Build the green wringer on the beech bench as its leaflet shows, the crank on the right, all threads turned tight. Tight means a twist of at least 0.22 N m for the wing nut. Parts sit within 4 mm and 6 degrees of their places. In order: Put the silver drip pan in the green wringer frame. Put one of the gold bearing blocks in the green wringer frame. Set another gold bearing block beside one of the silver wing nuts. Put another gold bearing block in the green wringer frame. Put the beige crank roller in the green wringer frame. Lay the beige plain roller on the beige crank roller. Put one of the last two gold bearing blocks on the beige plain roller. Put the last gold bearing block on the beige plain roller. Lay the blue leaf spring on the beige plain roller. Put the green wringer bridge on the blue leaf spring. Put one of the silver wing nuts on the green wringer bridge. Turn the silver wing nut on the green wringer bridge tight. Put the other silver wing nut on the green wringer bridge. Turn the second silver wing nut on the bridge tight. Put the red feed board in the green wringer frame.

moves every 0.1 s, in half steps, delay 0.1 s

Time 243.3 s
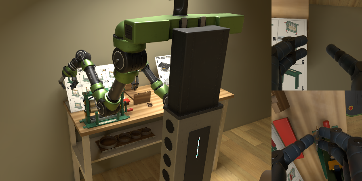C524 R494663641501600496534496406005t500487645i512510646m488508647e556660590 L390651611475594523413488453030t500524646i512477647m488477647e461655554

R493480493500496500500
R480462485500494500500
R463440475500488500500
R450424467500484500500
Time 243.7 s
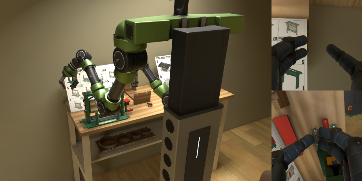C524 R491658640501600496537496407005t500487645i512510646m488508647e552659591 L390651611475594523413488453030t500524646i512477647m488477647e461655554

R437418459500480500500
R428424453500478500500
R427446451500480500500
R432470452500484500500
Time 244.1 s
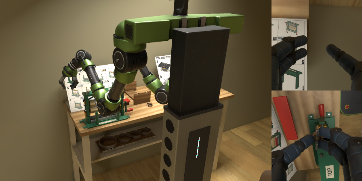C524 R479646632502600496548496412005t500487645i512510646m488508647e540652592 L390651611475594523413488453030t500524646i512477647m488477647e461655554

R446492462498490501500
R462506473500494503500
R480514485
R493514493
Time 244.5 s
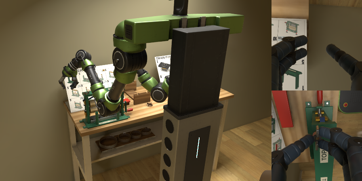C524 R471646627502600496552496415005t500487645i512510646m488508647e536650590 L390651611475594523413488453030t500524646i512477647m488477647e461655554

R500510497
hold
hold
hold
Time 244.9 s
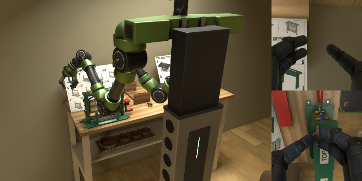C524 R471647627502600496552496415005t500487645i512510646m488508647e537650590 L390651611475594523413488453030t500524646i512477647m488477647e461655554

R502500499500498500500
R502502499500496500500
R502504499500494500500
R502506499500494500500
R503508500
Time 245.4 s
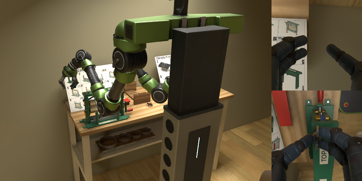C524 R471648627502600496554496416005t500487645i512510646m488508647e537651590 L390651611475594523413488453030t500524646i512477647m488477647e461655554

R503510500
R503510500
R503510498
R503508498
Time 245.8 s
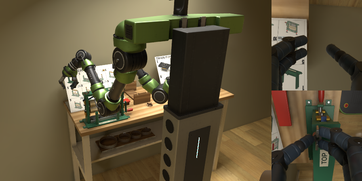C524 R471649627502600496555496417005t500487645i512510646m488508647e538651590 L390651611475594523413488453030t500524646i512477647m488477647e461655554

R503506498
Rt500506498m500495498
hold
Rt500505498
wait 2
Rt500503499i500497499m500497499
Rt500501500i500499500m500500501
Rt500498500i500502500m500502500
Rt500497500i500503500m500503500
Rt500496500i500504500m500504500
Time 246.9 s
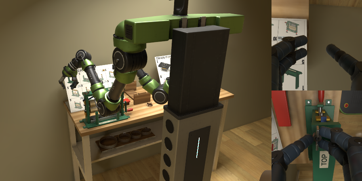C524 R471650627502600496555496417008t500485645i512512646m488509647e539652589 L390651611475594523413488453030t500524646i512477647m488477647e461655554

Rt500492500i500508500m500513500
Rt500492500i500509500m500514499
Rm500510499
Rt500497501m500505500
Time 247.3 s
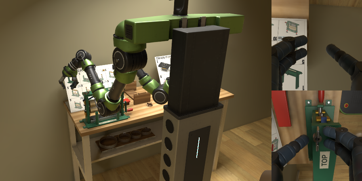C524 R471650627502600496555496417027t500477645i512521646m488521646e539652589 L390651611475594523413488453030t500524646i512477647m488477647e461655554

Ri500502500
R509498499
R518494497
R530494494
R539494490
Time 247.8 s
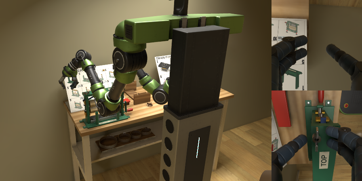C524 R472650627502600496555496417030t500476646i512522646m488523647e540652589 L390651611475594523413488453030t500524646i512477647m488477647e461655554

R542496483
R535498473
R521498463
R505500458t500502499
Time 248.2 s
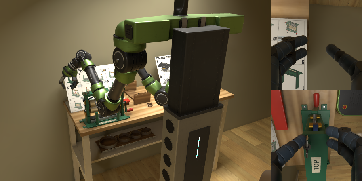C524 R478650624502600496555496417032t500473646i512522646m488523647e543655587 L390651611475594523413488453030t500524646i512477647m488477647e461655554

R487500460t500504499
R469500470t500504499
R457498484
R453498503
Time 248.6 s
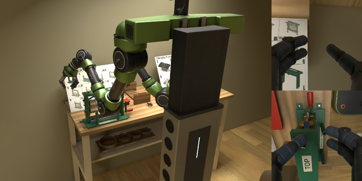C524 R477650619502600497554496416028t500477645i512522646m488523647e541654585 L391651611475594523413488453030t500524646i512477647m488477647e461655555

R461500520
R478502538t500495501
R501502543t500493502
R521500541t500492502
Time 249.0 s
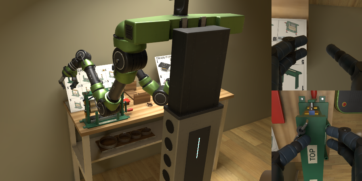C524 R470650622502600496555496417024t500481644i512522646m488523647e538652587 L390651610475594523413488453030t500524646i512477647m488477647e461655554

R538498527t500492502
R546500510
R544500489
R534500471
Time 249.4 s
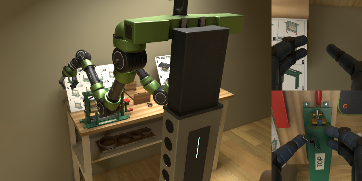C524 R476650626502600496555496417034t500472646i512522646m488523647e542654588 L390651611475594523413488453030t500524646i512477647m488477647e461655554

R517498461t500502499
R499498457t500504499
R481498462t500506499
R466498473t500507499
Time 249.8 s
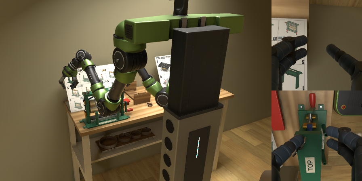C524 R479650621502600497554496416034t500471646i512522646m488523647e543655586 L390651611475594523413488453030t500524646i512477647m488477647e461655555

R454500486t500506499
R448498502
R459500522
R479502537t500495502
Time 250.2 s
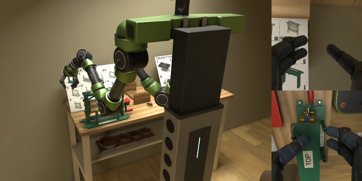C524 R473649619502600496554496416023t500483644i512522646m488523647e539653586 L390651610475594523413488453030t500524646i512477647m488477647e461655554

R505502543t500493502
R527500539t500492502
R542498525t500493502
R548498506t500495501
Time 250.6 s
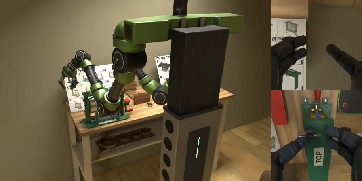C524 R472650625502600496555496417029t500476645i512522646m488523647e540653589 L390651611475594523413488453030t500524646i512477647m488477647e461655554

R541498486
R530500469
R513498459t500502500
R495500457t500504499
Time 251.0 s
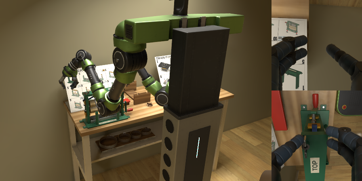C524 R478650623502600496555496417035t500470647i512522646m488523647e543655587 L390651611475594523413488453030t500524646i512477647m488477647e461655554

R479500466t500506499
R462500478t500506499
R451498490t500505499
R453498509
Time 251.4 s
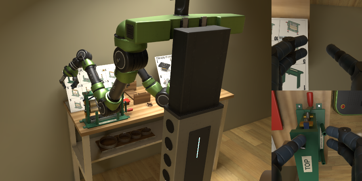C524 R476650619502600497554496416028t500478645i512522646m488523647e541654585 L391651611475594523413488453030t500524646i512477647m488477647e461655555

R464500525
R485502542t500494502
R511502544t500493502
R531500537t500492502
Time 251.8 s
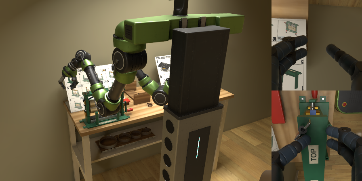C524 R470650622503600496555496417025t500481644i512522646m488523647e538652588 L389651610475594523413488453030t500524646i512477647m488477647e461655554

R543498519t500493502
R546498500t500495501
R539498480
R528500466t500501500
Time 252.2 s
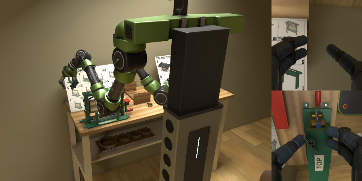C524 R476650625502600496555496417034t500471647i512522646m488523647e542654588 L390651611475594523413488453030t500524646i512477647m488477647e461655554

R508500460t500503499
R491500460t500505499
R475498468t500507498
R459498480t500506499
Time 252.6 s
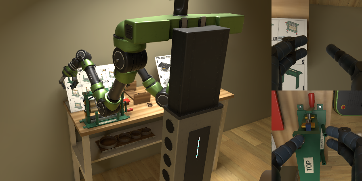C524 R479650620502600497554496416034t500472646i512522646m488523647e543655585 L390651611475594523413488453030t500524646i512477647m488477647e461655555

R449498494t500505499
R453498513t500501500
R470500531
R491502543t500494502
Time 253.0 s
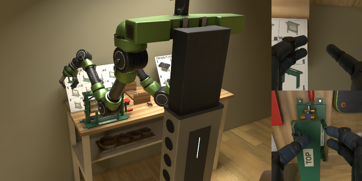C524 R472650619502600497555496416023t500482644i512522646m488523647e538652586 L390651610475594523413488453030t500524646i512477647m488477647e461655554

R515502543t500493502
R533500533t500492502
R537498521t500493502
R529498509
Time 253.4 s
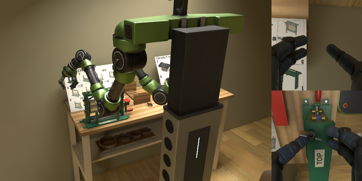C524 R473650626502600496555496417030t500475646i512522646m488523647e540653589 L390651611475594523413488453030t500524646i512477647m488477647e461655554

hold
hold
Rt500502499
hold
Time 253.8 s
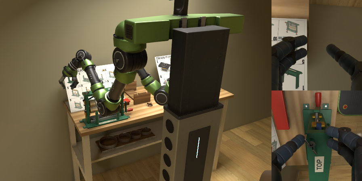C524 R475650626502600496555496417033t500472647i512522646m488523647e541653589 L390651611475594523413488453030t500524646i512477647m488477647e461655554

R506498498t500503499
R515498490t500503499
R524496478t500504499
R523496470
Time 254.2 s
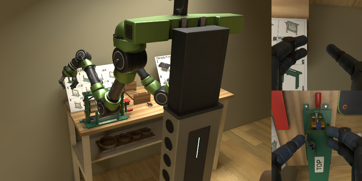C524 R476650626502600496555496417033t500473646i512522646m488523647e542654588 L390651611475594523413488453030t500524646i512477647m488477647e461655554

R517496469t500505499
R512498486t500506499
R511498505
Rt500508498
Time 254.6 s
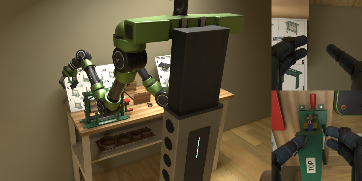C524 R479650623502600497555496416033t500473646i512522646m488523647e543655587 L390651611475594523413488453030t500524646i512477647m488477647e461655554

R504498499
R500498486
R496498476
R493498473t500502500
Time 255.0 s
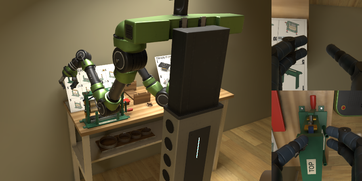C524 R479650623502600496555496416028t500477645i512522646m488523647e543655587 L390651611475594523413488453030t500524646i512477647m488477647e461655554

R491498477
R501498494t500502500
R509500509
hold
